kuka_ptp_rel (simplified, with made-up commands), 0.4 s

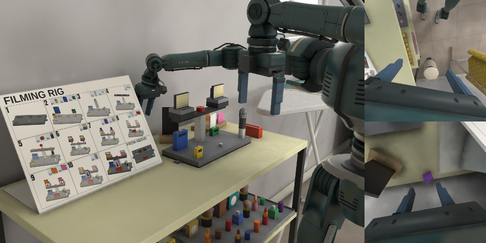R joints 81 78 -84 62 -97 74 -132, 448 -669 138, 17 -18 -97, 88 46 7, 54. L joints 113 12 -89 88 -67 96 -103, 416 -12 324, 0 0 -100, 0 100 0, 110. Torso joints 490. Base. Camera 973 662 534, -45 -85 -29, -89 46 1

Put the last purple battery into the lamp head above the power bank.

R: PTP_REL {A1 -5.02, A2 -4.69, A3 -1.02, A4 -7.04, A5 1.77, A6 -7.12, A7 -13.95}
